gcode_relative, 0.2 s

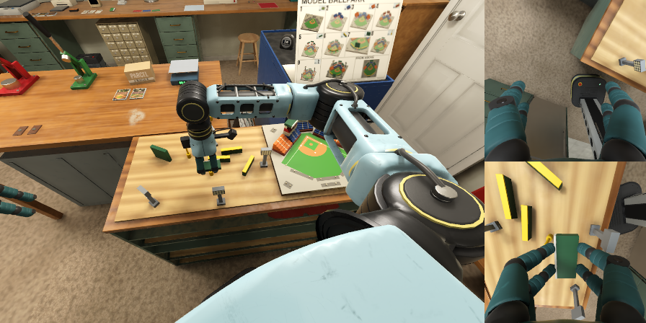R 454 -126 131, 1 1 -100, -94 33 -1, 29, tips 19 -21 130, 19 24 131, -19 23 131, -19 -22 131. L 467 307 247, 0 0 -100, 0 -100 0, 112, tips 19 66 131, 19 -66 131, -19 -66 131, -19 66 131. Base. Head -32 53. Camera 117 -39 580, 51 -32 -80, -53 -85 0

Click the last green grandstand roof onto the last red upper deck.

T1 G91 G1 X4.3 Y-43.6 Z7.9 A-0.1 B-0.2 C-18.3 S13.9
